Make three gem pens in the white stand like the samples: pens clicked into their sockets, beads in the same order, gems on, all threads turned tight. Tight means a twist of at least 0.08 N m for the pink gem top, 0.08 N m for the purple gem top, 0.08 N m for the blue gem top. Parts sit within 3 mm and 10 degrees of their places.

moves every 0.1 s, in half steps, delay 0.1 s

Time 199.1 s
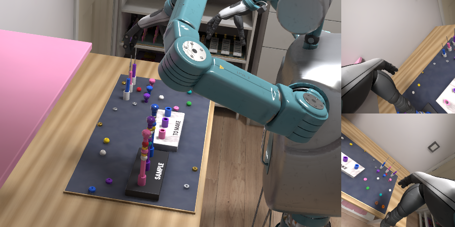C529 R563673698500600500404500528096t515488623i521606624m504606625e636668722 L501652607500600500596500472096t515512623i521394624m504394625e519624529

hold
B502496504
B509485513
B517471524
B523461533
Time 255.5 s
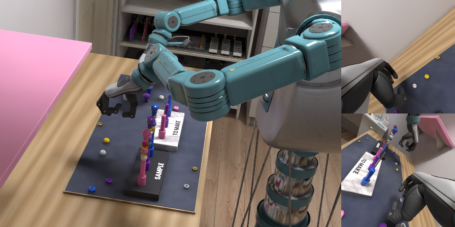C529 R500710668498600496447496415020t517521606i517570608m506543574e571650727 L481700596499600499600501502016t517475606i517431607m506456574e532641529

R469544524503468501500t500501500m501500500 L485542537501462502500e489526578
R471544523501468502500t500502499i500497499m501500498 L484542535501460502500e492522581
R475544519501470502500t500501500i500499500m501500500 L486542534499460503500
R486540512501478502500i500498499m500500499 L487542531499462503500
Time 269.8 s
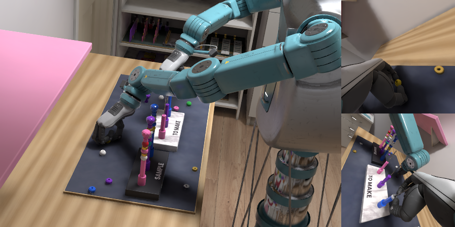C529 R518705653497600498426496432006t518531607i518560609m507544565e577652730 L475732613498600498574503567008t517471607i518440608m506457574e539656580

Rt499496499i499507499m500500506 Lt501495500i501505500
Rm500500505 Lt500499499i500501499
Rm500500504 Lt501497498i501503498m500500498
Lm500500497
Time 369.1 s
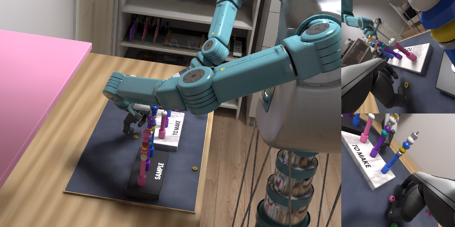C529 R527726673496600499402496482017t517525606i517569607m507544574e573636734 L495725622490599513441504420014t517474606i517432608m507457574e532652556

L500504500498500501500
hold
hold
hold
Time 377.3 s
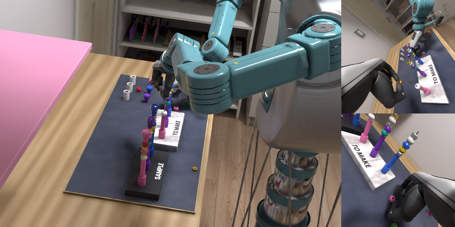C529 R527726673496600499402496482017t517525606i517569607m507544574e573636735 L511688616491600500542504410003t518466606i518441608m507455564e533633522

L513504505501486497500
hold
hold
R500502500 L500502500500500500500
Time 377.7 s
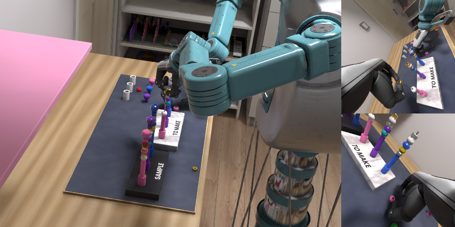C529 R527726673496600499402496482017t517525606i517569607m507544574e573636735 L514688617492600499553504415003t518466606i518441608m507455564e532635524

R502516499 L500508500
R502530499 L500516500
R503534501 L500518500
R501528502 L500518500
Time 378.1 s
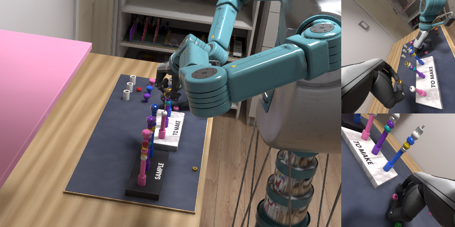C529 R527730673496600499402496482017t517525606i517569607m507544574e572638734 L514691617493600499553504415003t518466606i518441608m507455564e533636524

R500516500 L500524500
L500534500
R500504500 L500542500
Rt501500501 L500544500
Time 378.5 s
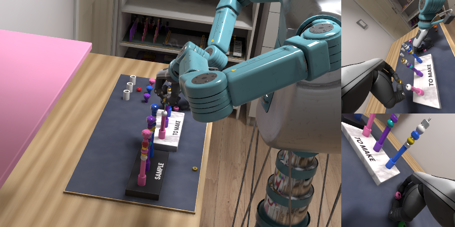C529 R527732673496600499402496482016t516525606i517569607m507544574e573641733 L514696617492600499553504415003t518466606i518441608m507455564e533639524

L500536500
L500524500
L498512501
hold
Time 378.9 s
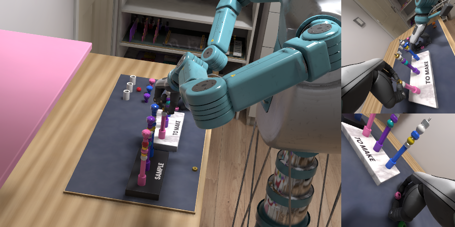C529 R527732673496600499402496482016t516525606i517569607m507544574e572641733 L514703617492600500553504415003t518466606i518441608m507455564e535643525

Rt502500501
hold
hold
hold
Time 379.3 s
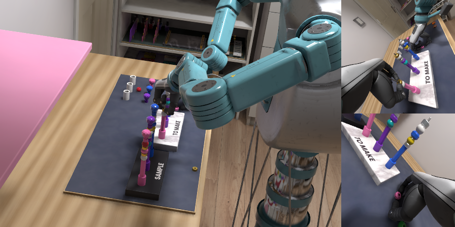C529 R527732673496600499402496482016t517525606i517569607m507544574e572641733 L514703617492600500553504415003t518466606i518441608m507455564e535644525

L499500498
hold
hold
hold
Rt501505501i500495501 Lt500499500i500502499
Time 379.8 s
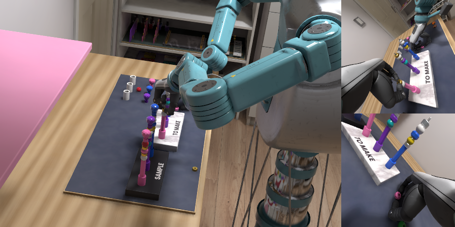C529 R527732673496600499402496482016t517525606i517569607m507544574e572641733 L514703617492600500553504415003t518466606i518441608m507455564e535644524

Rt501505500i500495500 Lt500501500i500501500
Li500499500
Ri501495500 Lt500502500i500498500
Ri501495500 Lt500502500i500497499
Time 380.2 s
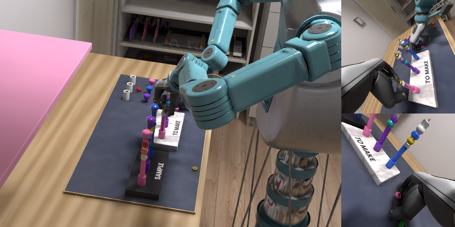C529 R527732673496600499402496482012t517527606i518565608m507544574e573641733 L514703617492600500553504415005t517468606i518440608m507455564e535644524

Ri501495500 Lt500503501i500497500
Rt500503500i500495500 Lt500506501i499493500m500501504
Rt501502501i500499500 Lt500504500m500500506
Rt500501500i500498499m500500499 Lm500500506
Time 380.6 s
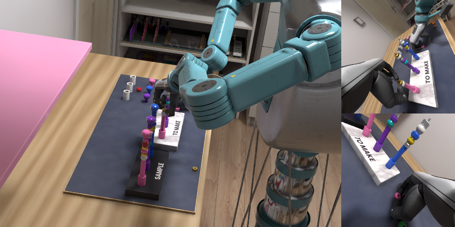C529 R527732673496600499402496482007t517529606i518560608m507544574e572641733 L514703617492600500553504415012t517472607i518435608m507456566e535644524

Rt501502499i501497498m500500497 Lm500500506
hold
Rt501503499i501496498m500500497 Lm500501503
Rm500500497
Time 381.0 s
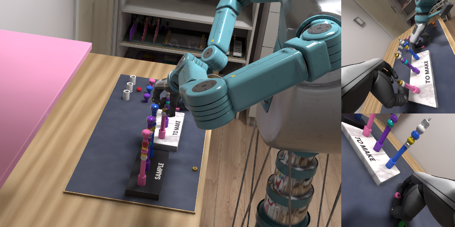C529 R527732673496600499402496482006t517530606i519560607m507544571e573641733 L514703617492600500553504415014t518473606i517432608m507456573e535644524

hold
Ri500496499m500500497
L498496501
R498496501m500500497 L498472501e493478499
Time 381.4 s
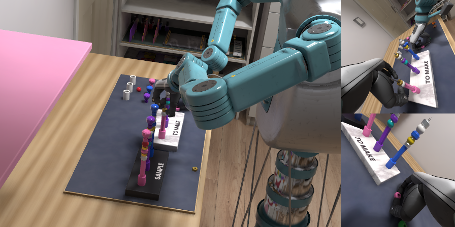C529 R527732673496600499402496482005t518531606i518560608m507544568e573641733 L514703617492600500553504415014t518473606i517432608m507457574e535643524

R498486501 L501446497e490464496
R500464500t500501499m500501498 L510432487500502500500e495458483
R502444499t499500500i500497499 L523434471499504498500
R500420500i501497498m500500501e506448519 L541468446501508497500
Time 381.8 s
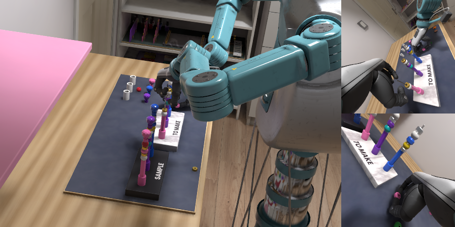C529 R527727673496600499402496482006t518531606i518560608m507544566e573639734 L515692615492600500552504415014t517473606i517432608m507457574e534638523

R499404498500498500500i501496498e507436521 L556510427503512497500
R498396490m500499502 L558550426502512495500
R496398480 L553576435500512496500
R491406463t500501499 L547588442501512497500
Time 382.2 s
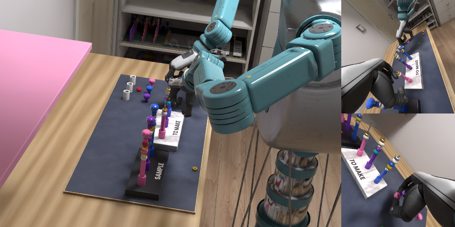C529 R527707672496600499402496481006t517530607i518560608m507544567e574627738 L526696601495600502546504411014t517473606i517432608m507457574e542636508

R488414444500498500500t500502499e457452474 L545590442503512497500
R485428426t500501499 L544592443502512495500
R480444415i500497499 L541590448500512496500
R478462405500498500500 L529578464501510497500
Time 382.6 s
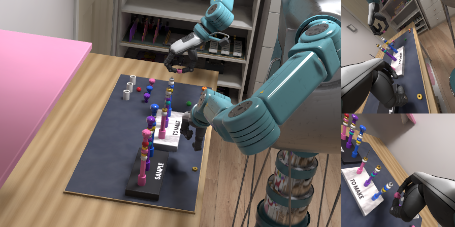C529 R524690659496600499402496481006t517531607i518560608m507544567e567618734 L536715589498600503538504408014t517473606i517432608m507457574e554641499

R477474401e424486416 L516562481
R476486400500498500500e430492408 L505536491500502500500
R477494397e438502402
R477500397e448508405
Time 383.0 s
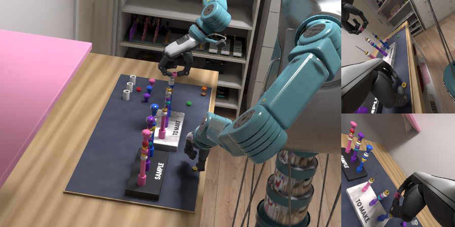C529 R519685638496600500402496479006t517531606i518560608m507544567e551615716 L539726586498600504534504406014t517473606i517432608m507457574e558645498

R479506401500498500500e458512409
R484514424e472516427
R488518451
R495514476498500501500
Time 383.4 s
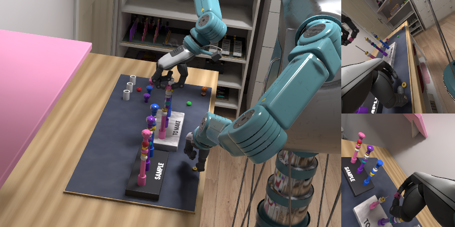C529 R515687620497600500402497478006t517531606i518560608m507544567e542617697 L539726586498600504534504406014t517473606i517432608m507457574e558645498

hold
hold
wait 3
R499500503
hold
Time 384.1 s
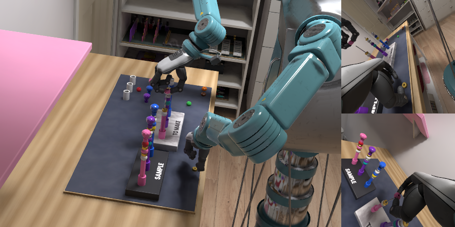C529 R515688618496600499402496478006t517531606i518560608m507544567e541619694 L539726586498600504534504406014t517473606i517432608m507457574e558645498

hold
hold
R500508500 L502516499
R500518500 L503532501
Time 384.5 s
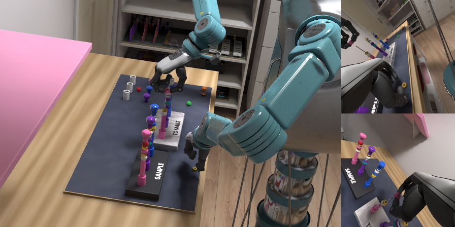C529 R515688618496600499402496478006t517531606i518560608m507544567e541619695 L539726586498600504534504406014t517473606i517432608m507457574e558645498

R499522498 L503536501
R499524498 L500528500
R500534500 L500516500
R501544502 L500506500
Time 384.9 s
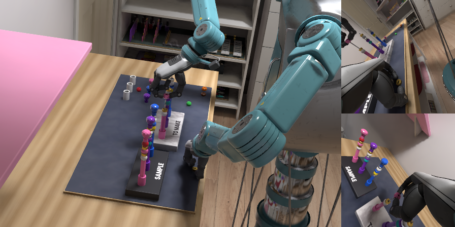C529 R514693618496600499402496478006t517531606i518560608m507544567e541622694 L539732586499600504535504406014t517473606i517432608m507457574e558648499

R500542500e501522493
R500532500
R500516500
hold
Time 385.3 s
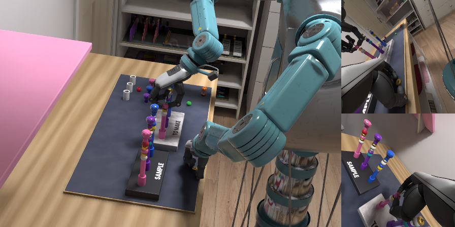C529 R515701618496600499402496478006t517531606i518560608m507544567e541627693 L539732586498600504535504406014t517473606i517432608m507457574e558648500

Lt499501501
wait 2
Ri500498499 Lt500496501i500505500
Rt499500500i500499500
Rt500499500i500501500 Li501505500
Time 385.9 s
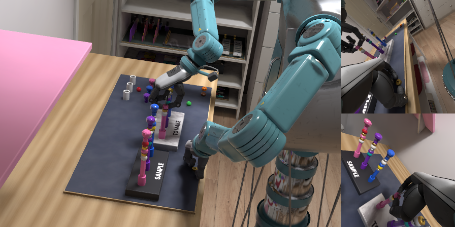C529 R515701618496600499402496478006t517531606i518560608m507544567e542627693 L539732586498600504535504406013t517473606i517434608m507457574e558648500

Rt500498500i500502500 Li501505500
Rt500497500i500503500 Li501505500
Rt500497500i500503500 L499506503t500496500i500505500
Rt500495500i499507499m500500503 Lt500495500i500505500
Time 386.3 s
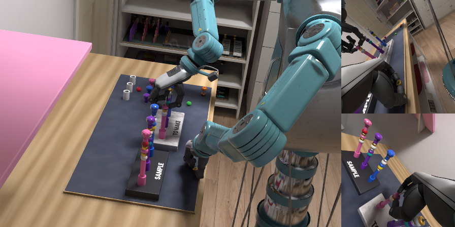C529 R515701618496600499402496478010t517528607i518563609m507544567e542627693 L539732585499600503535504406008t517472606i519441608m507457574e558648499

Rt500498500m500500505 Li500505500
Rm500500505 Lt500498500i500503500
Ri500501500m499500504 Li501501499
Lt501497499i501503498m500500497
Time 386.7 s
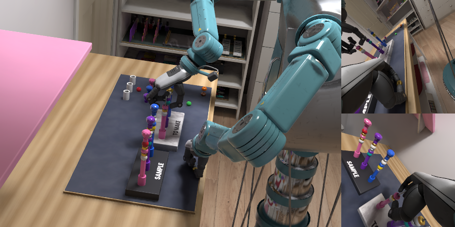C529 R515701618496600499402496478016t517525607i517569608m507543572e542627693 L539732586498600504535504406004t517469606i518443608m507457574e558648500

hold
Rm500500501 Lt500497499i500504498m500500497
Lt500498499m500500497
hold
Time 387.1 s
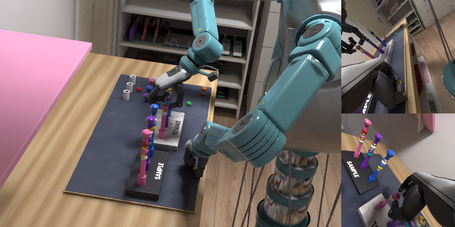C529 R515701618496600499402496478015t517525607i517569608m506543574e542627693 L539732586498600504534504406003t517467606i519443608m507457571e558648500

Lm500500497
hold
Lm500500497
L500504500
L500502500
Lm500499498
hold
L500500500
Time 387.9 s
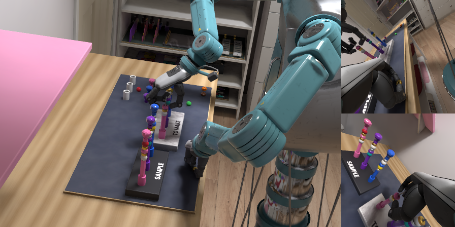C529 R515701618496600499402496478015t517525607i517569608m506543574e542627693 L539732586498600504534504406003t517467606i518443608m507457565e558648500

hold
L500498500
L500496500
L500494500
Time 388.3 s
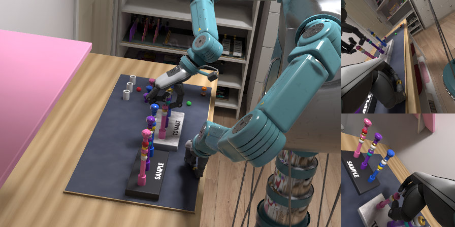C529 R514701618496600499402496478015t517525607i517569608m506543574e542627693 L539732586498600504534504406003t518467606i518443608m507456564e558648499

L500492500
L500494500
hold
hold
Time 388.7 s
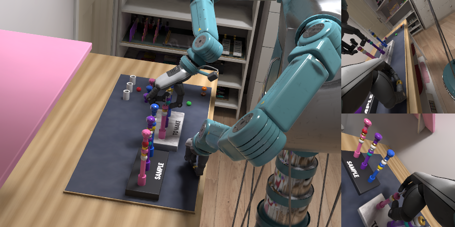C529 R514701618496600499402496478015t517525607i517569608m506543574e542627693 L539731586498600504534504406003t518467606i518443608m507456564e558647499

R500474500
R500444500500502500500
R500422500500510500500e496452500
R500418504500522500500e495450493
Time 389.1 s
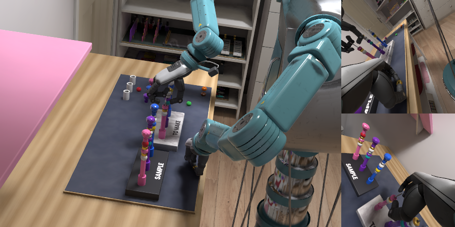C529 R514696618496600499402496479015t517525607i517569608m506543574e541624694 L539731586498600504534504406003t518467606i518443608m507456564e558647499

R494436522500532500500e499462503
R490458543500536500500e503478514
R485478564502540499500e507488527
R481490575502540499500e510496535 L499496503e492492501
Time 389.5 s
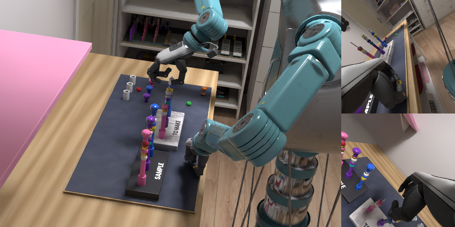C529 R513682623496600500400496499015t517525607i517569608m506543574e541616695 L539731586498600504534504406003t518467606i518443608m507456564e558647499

R481500579500540500500e513500538 L496476506500498500500
R482508581500540500500e514504540 L490454513500496500500
R482516581500540500500e514510535 L479432524499494498500
R480522577500538500500e514514533 L471418536499492498500
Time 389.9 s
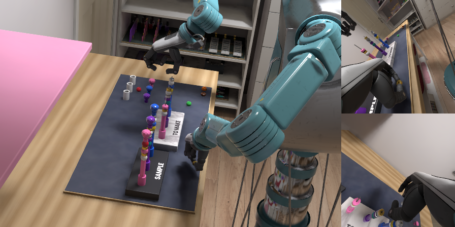C529 R510681639496600501404496528015t517525607i517569608m506543574e544616703 L538726587498600504536504407003t518467606i518443608m507456564e556645499

R481530575502538499500e513520525 L468412543500490500500
R483538574502540499500e511524521 L466412544500490500500
R483542570500540500500e512526519 L464412543500490500500
R483548570500540500500e511528515 L464414545500490500500
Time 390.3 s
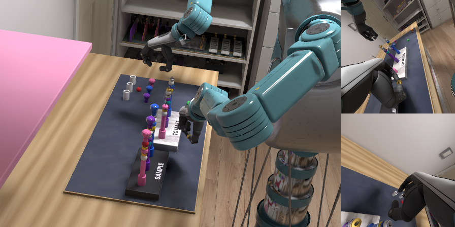C529 R506687656497600502416496555015t517525607i517569608m506543574e547620709 L532708595499600503542504409003t518467606i518443608m507456564e550639502

R483550570501540502500 L461416548500490500500
R483552570501538502500 L457424552500490500500
R482550568500538500500 L450442562500490500500
R482550568500540500500 L448466567500490500500
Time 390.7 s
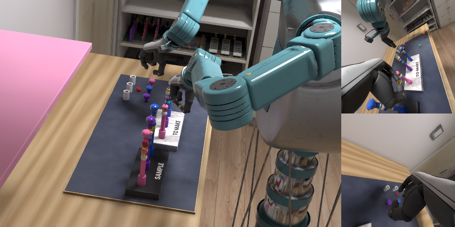C529 R502698670497600503435496576015t517525607i517569608m506543574e549626712 L524690605498600503549503413003t518467606i518443608m507456564e540633510

R484550567500540500500e505526502 L457496554500492500500
R484550567500538500500e504524498 L471516536503494501500
R484550567500538500500e505528496 L487516516
R484550567501538502500e503530492 L495506504
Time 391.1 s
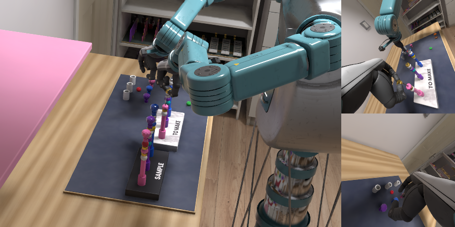C529 R499709685499600503460497592015t517525607i517569608m506543574e551632713 L515688617499600503554503416003t518467606i518443608m507456564e533634521

R485552564501538502500 L500502500
R485554558502538499500
R488552539500528500500
R495544519501516502500
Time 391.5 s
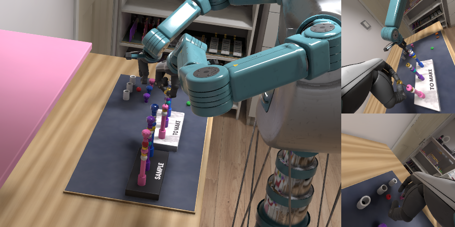C529 R496720699500600504487496599015t517525607i517569608m506543574e551639710 L514689617498600504554504416003t518467606i518443608m507456564e533634522

R499524509501508502500
R499508503
hold
hold
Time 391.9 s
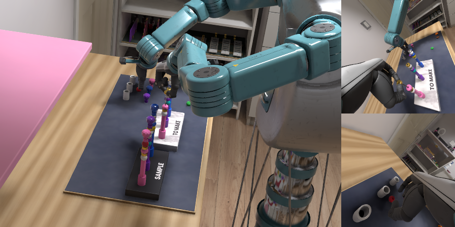C529 R495726701500600504496496600015t517525607i517569608m506543574e551643707 L514689617498600504554504416003t518467606i518443608m507456564e533634522

hold
R499514498 L499508503
R499530498 L499516503
R498536496 L499518503
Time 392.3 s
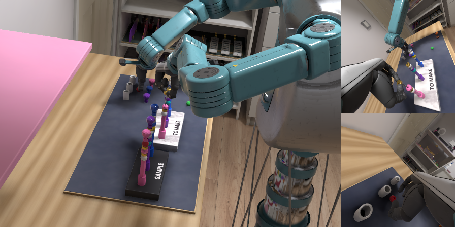C529 R495728701500600504495496600015t517525607i517569608m506543574e551644706 L514690617498600504554504416003t518467606i518443608m507456564e533635522

R499530498 L501516502
R500516500 L500524500
R500506500 L500532500
L500530500
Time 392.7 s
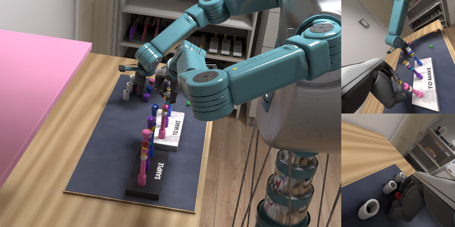C529 R495732701499600504495496600015t517526606i517569608m506543574e551647703 L514694618498600504554504416003t518467606i518443608m507456564e534637523

L500522500
Rt501499501 L500512500
hold
hold
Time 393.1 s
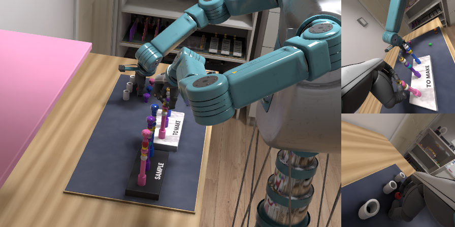C529 R495732701499600504495496600015t517526606i517569608m506543574e551647703 L514698618498600504554504416003t518467606i518443608m507456564e534640523

Rt501502501i500497500 Li501504498
Rt501504501i500495500 Lt500499500i500501500
Lt500501500i500499500
Rt501504500i501495500 Lt500502500i500499500
Ri501495500 Lt500503500i500498499
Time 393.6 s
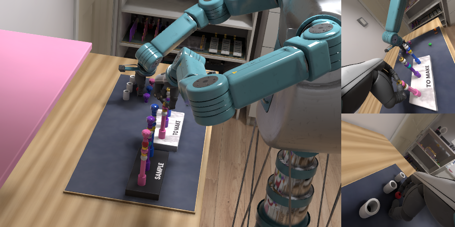C529 R495732700499600503495497600011t517527606i518565608m506543574e551647703 L514698618498600504554504416004t518468607i518441609m507456564e534640523

Rt501503500i501495500 Lt500503501i500498500
Rt501503500i500495500 L498500501t500505500i499493500m500500502
Rt501504500i500495500 Lt500506501i499491500m500501505
Rt501503500i500497500 Lt500503499m500501507
